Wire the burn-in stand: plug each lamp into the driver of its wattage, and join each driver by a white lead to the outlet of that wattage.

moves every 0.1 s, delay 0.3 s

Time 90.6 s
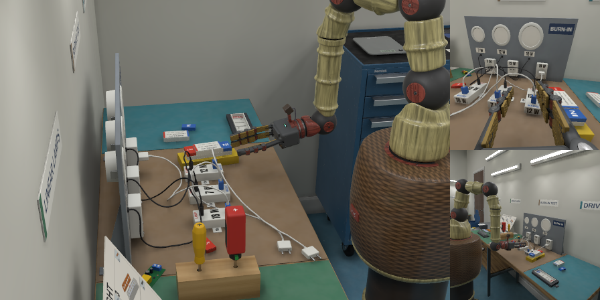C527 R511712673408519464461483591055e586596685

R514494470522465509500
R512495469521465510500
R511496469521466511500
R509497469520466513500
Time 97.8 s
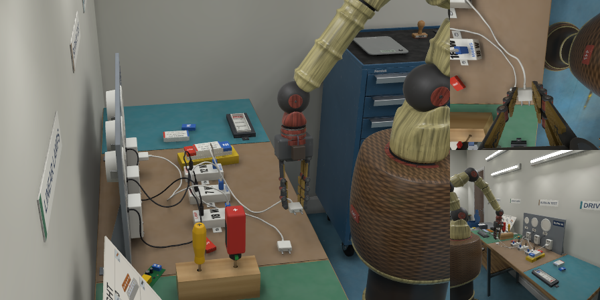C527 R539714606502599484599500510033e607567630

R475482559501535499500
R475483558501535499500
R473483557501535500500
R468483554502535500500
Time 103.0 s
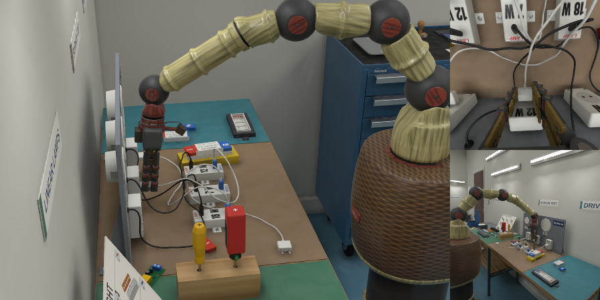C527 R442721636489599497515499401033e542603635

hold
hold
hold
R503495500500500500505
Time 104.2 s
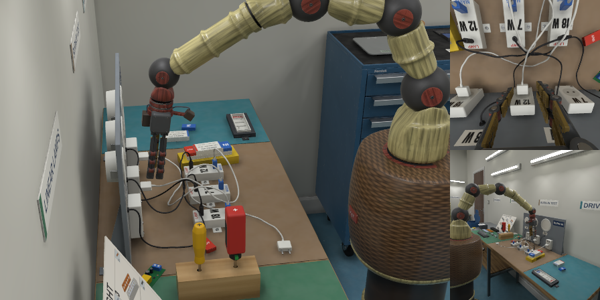C527 R450703633485599497520500402055e558584634

R557496470500464499500
R557498471500464499500
R558499470500464499500
R558501470500464499500
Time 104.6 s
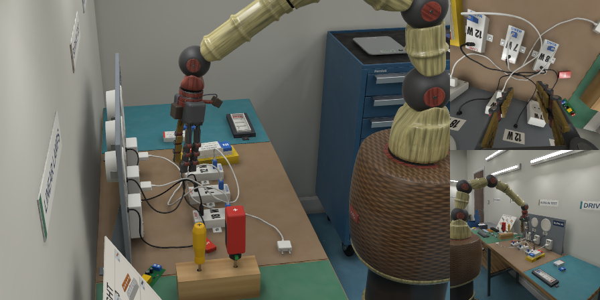C527 R473698621487599491561501421055e574573631

R558504469500464499500
R557508470500465499500
R555516472500467499500
R552524473500471499500
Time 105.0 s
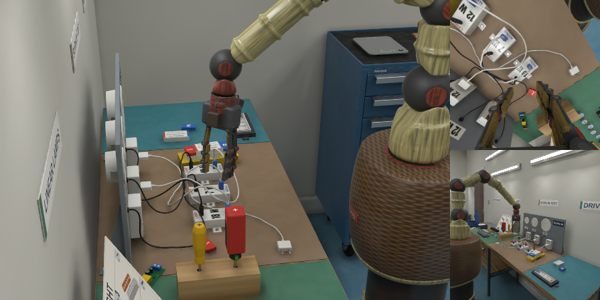C527 R497698608493599487592502461055e588567627

R549533476500481498500
R545539478500491499500
R539546482
R532549485
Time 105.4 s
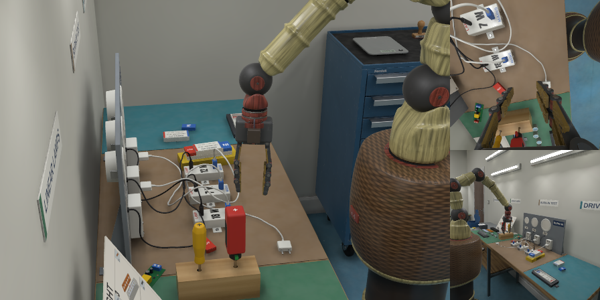C527 R519706596499599486600502504055e595567624

R519542492
R508531497
R502516501
hold
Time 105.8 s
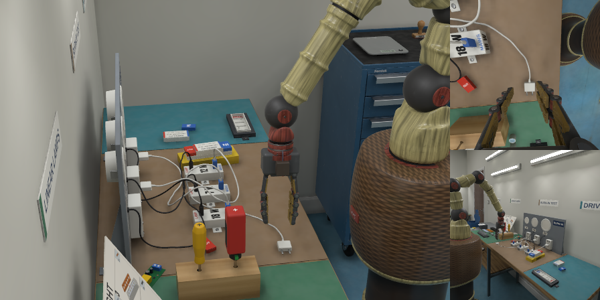C527 R533726588500599487600501508055e591574619

R501498501
hold
hold
hold
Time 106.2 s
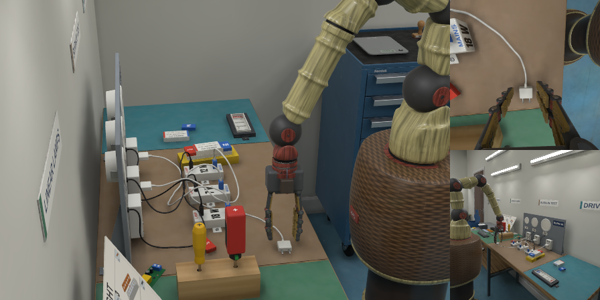C527 R534732588500599486600501508055e589576618

R501500500500501500487
R502501498
R502502497499501499500
R502502498499501499500
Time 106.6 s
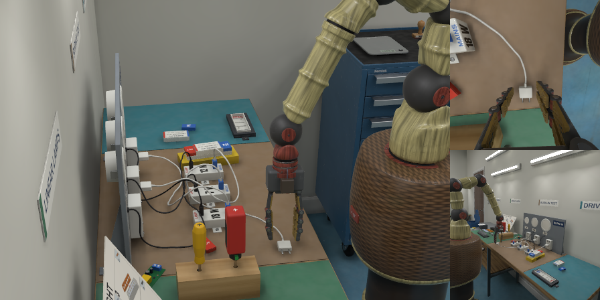C527 R534732588500599486600501508055e589576618

R501505500
R501508500500501500500
R501508501
R501506501
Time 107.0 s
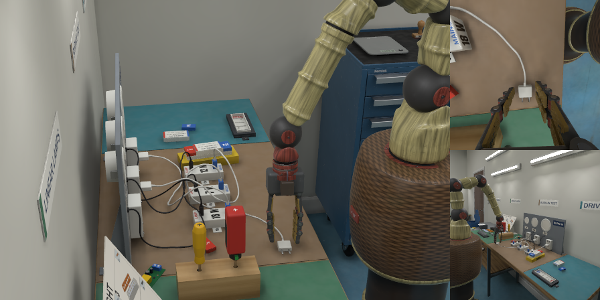C527 R535733586501599486600500506042e588578617

hold
hold
hold
R501501501500500500460
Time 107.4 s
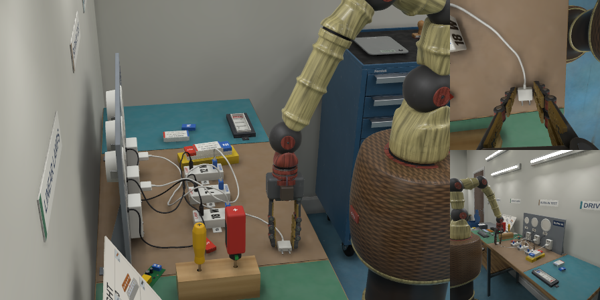C527 R535737586501599486600500505042e586579616

R501501501500500500460
R501500501500500501460
Re507509503
R500500501499500501460
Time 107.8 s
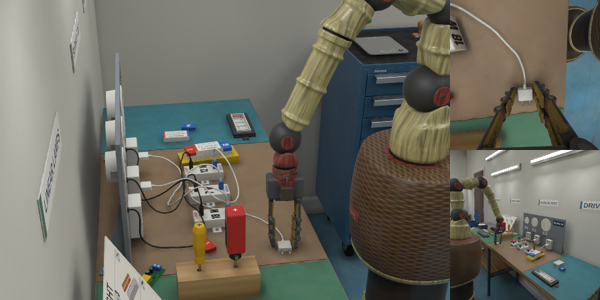C527 R535737586502599486600499505042e586579616

hold
hold
hold
hold
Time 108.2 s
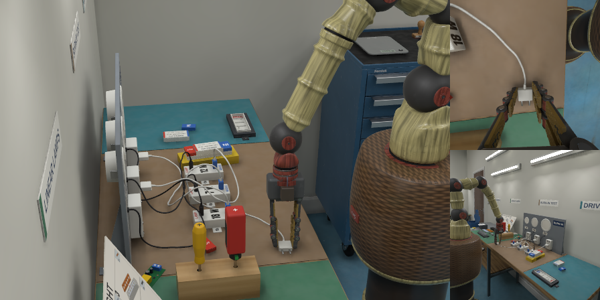C527 R535737586502599486600499505034e587580616

hold
hold
hold
R498486504e508496505
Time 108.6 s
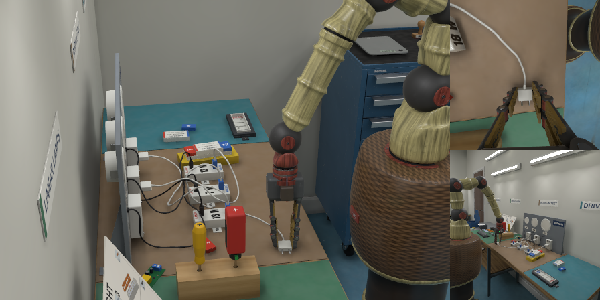C527 R535737586502599486600499505033e587580616

R496471508e517488510
R492456519500506500500
R486450530500515500500
R479452540500526499500
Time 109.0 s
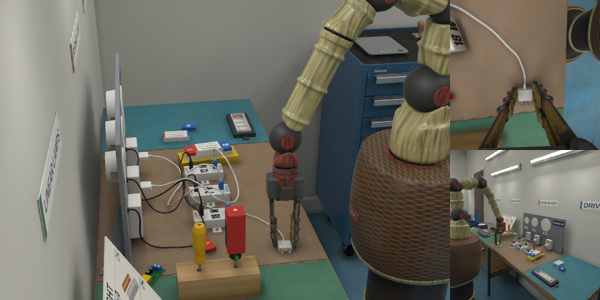C527 R534734587501599486600500505033e591578619

R475459545501533499500
R472464548501537499500
R469465546501538499500
R460468538501538499500
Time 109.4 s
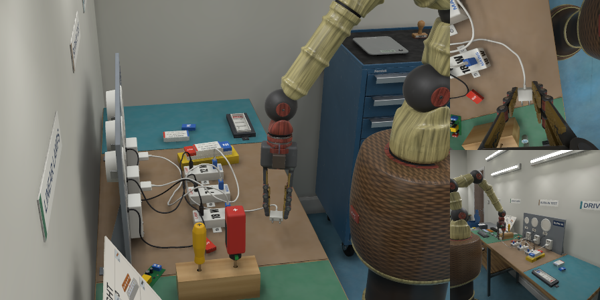C527 R528715600497599485598500479033e599568627

R451472527501538500500
R442479512501539500500
R438485498501538500500
R437490488501536500500
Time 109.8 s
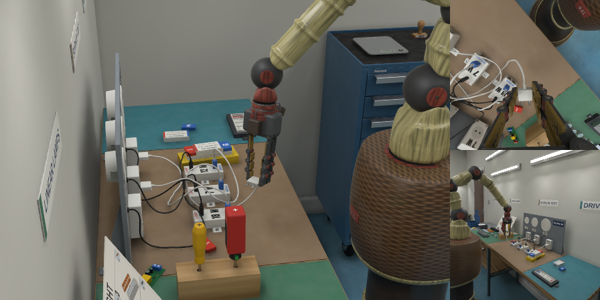C527 R513701617491599488573498432033e597564631

R438492482500532501500
R441496476500521501500
R445501471500510501500
R451513467
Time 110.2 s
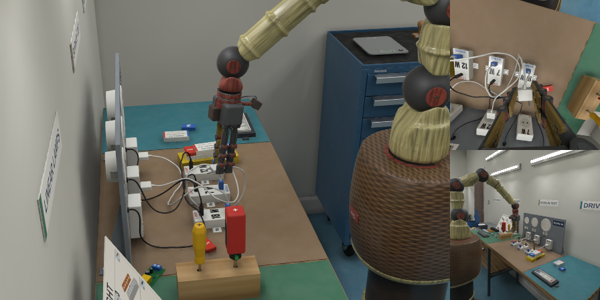C527 R487696616488599495529499404033e580569628

R458526466
R468542475
R478551487
R488547496
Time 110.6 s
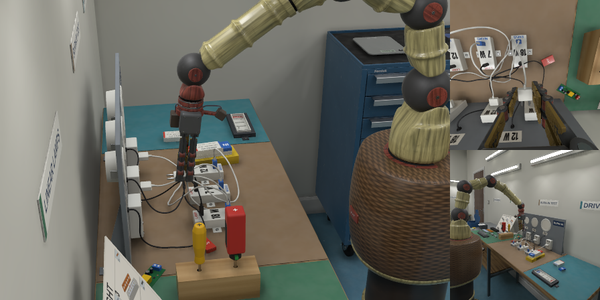C527 R465699604488599498515499401033e562581620

R495533500
R499516501
R501505501
hold
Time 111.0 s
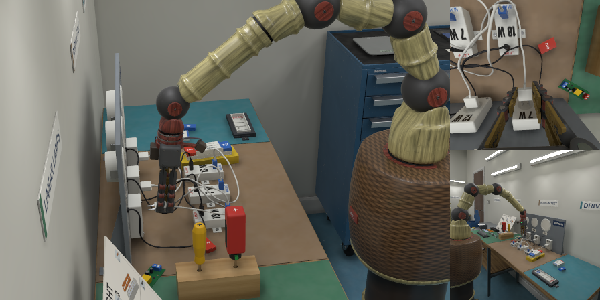C527 R456719598488599497515499401033e552593618

hold
hold
hold
hold
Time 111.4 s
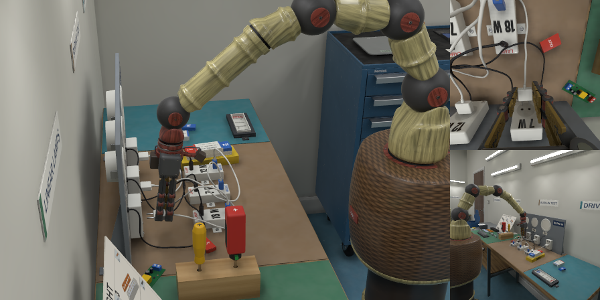C527 R456721598487599497515499401033e551594617

R500497502500500501500
R498496502
R496496501
R495498500
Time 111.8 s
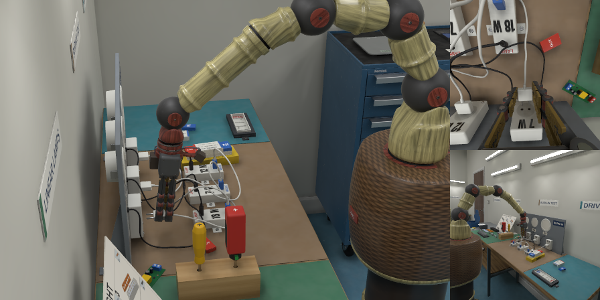C527 R455721598486599497515499401033e551594617

R495499500
R495499500
R495498500
R495498500
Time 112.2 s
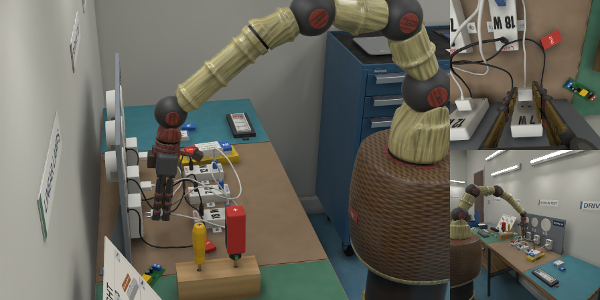C527 R453721598486599497515499401033e550595617

R494497500
R493497500
R491497500
R490497499
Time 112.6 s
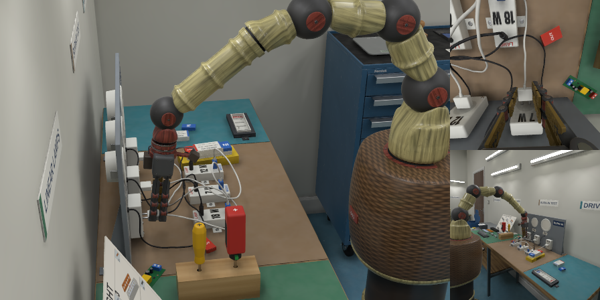C527 R451721598487599497515499401033e549596617

R489497499
R491497499
R489498499
R487498499
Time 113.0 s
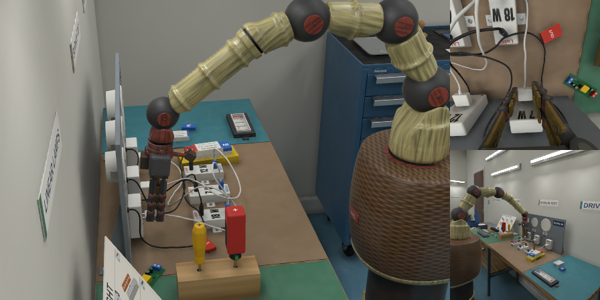C527 R450721598488599497515499401033e547598617

R485498499
R484498498
R482498498499501504500
R481498498
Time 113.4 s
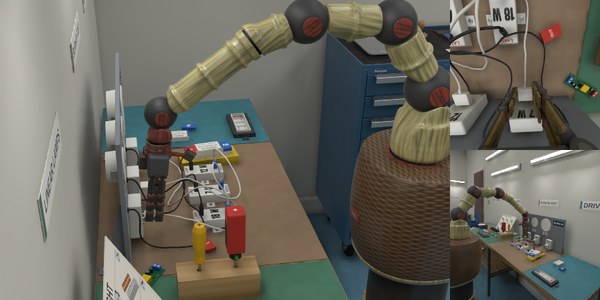C527 R449721597489599498515499401033e545600616

R484497499
hold
hold
R492497500499500504510
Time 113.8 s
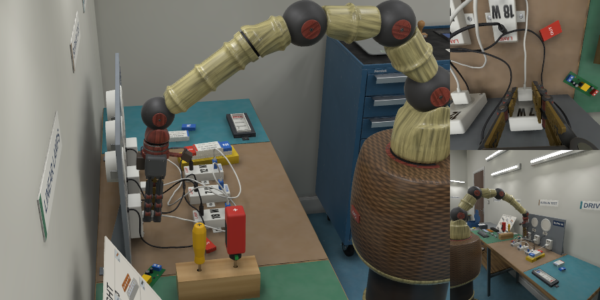C527 R448721597489599498515499401033e544601616

R499498500
R501498501
hold
hold
R503494501500501502506
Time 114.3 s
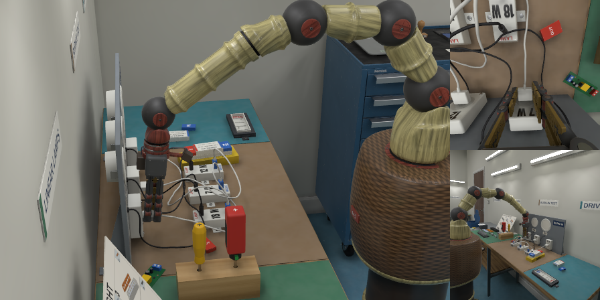C527 R448721597488599497515499401035e546599617

R504484501
R506471502500500500528
R510458503
R514449503
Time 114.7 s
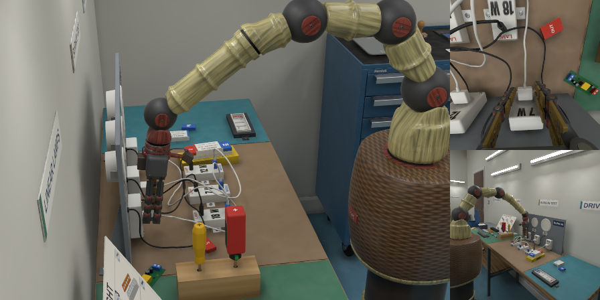C527 R448721597486599497515499401049e548596617

R521447504
R529452506
R539460508
R543467508
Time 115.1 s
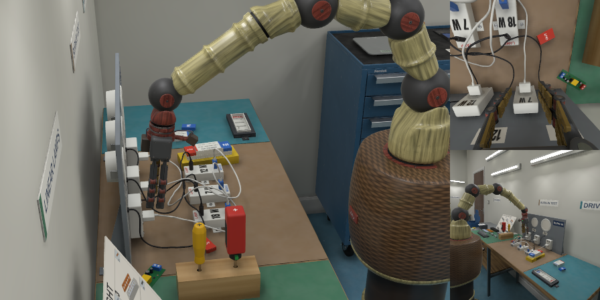C527 R452703598485599497515499401072e557584619

R538476507
R528485505
R514493503
Re502507500
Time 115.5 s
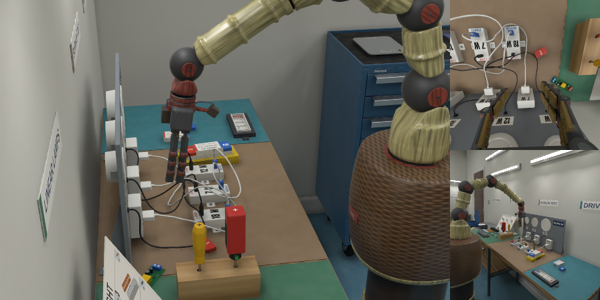C527 R468688600485599497515499401075e573571621

R501500501
hold
hold
hold
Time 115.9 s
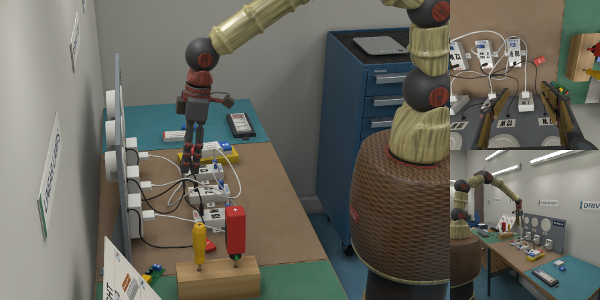C527 R473685601486599497515499401075e575570622

hold
hold
hold
hold
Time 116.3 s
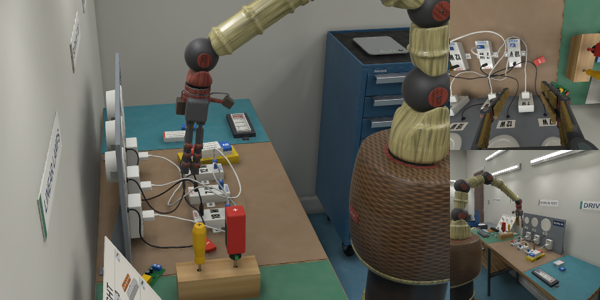C527 R473685601486599497515499401075e576570622

hold
hold
hold
hold
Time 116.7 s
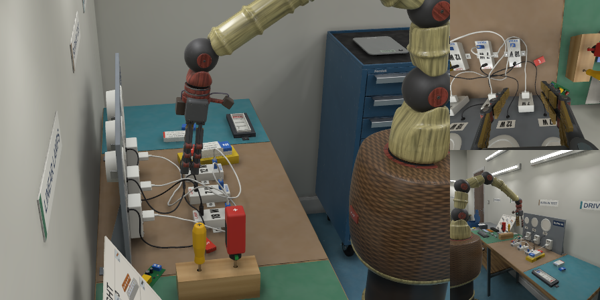C527 R473685601486599497515499401075e576570622

hold
hold
hold
hold
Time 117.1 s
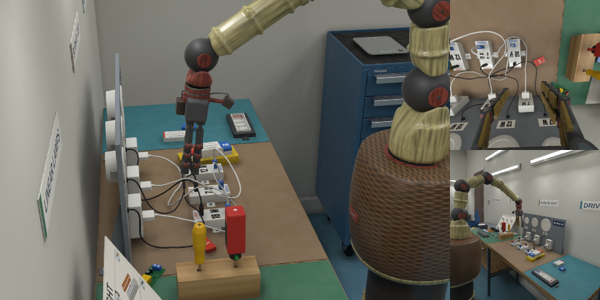C527 R473685601486599497515499401075e576570622

done
